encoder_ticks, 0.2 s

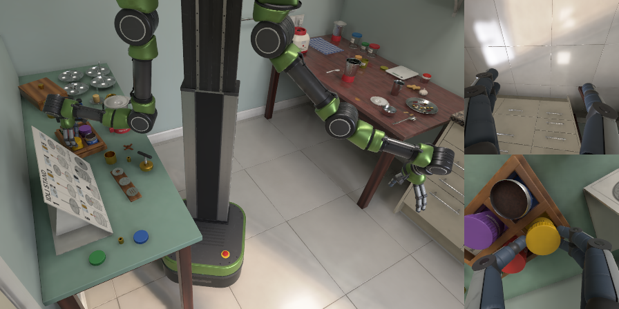R joints 87 -1 102 -38 -94 -103, 35 -602 74, 3 1 -100, 98 19 3, 42, tips 0 -29 144, 12 30 146, -12 31 146. L joints 72 45 43 -28 -108 -47, 229 819 127, 6 13 -99, -89 -44 -11, 126, tips 0 75 145, 12 -74 147, -12 -74 147. Torso joints 726. Base. Camera 1104 145 1012, -75 -2 -66, -8 100 6
3041,2033,3210,1616,980,873,42,0,-29,144,12,30,146,-12,31,146,2863,2554,2541,1728,824,1511,126,0,75,145,12,-74,147,-12,-74,147,726,0,0,2048

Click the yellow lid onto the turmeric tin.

3039,2032,3234,1612,961,860,27,0,-4,136,12,8,140,-12,7,139,2863,2559,2530,1729,829,1513,126,0,75,145,12,-74,147,-12,-74,147,726,0,0,2048
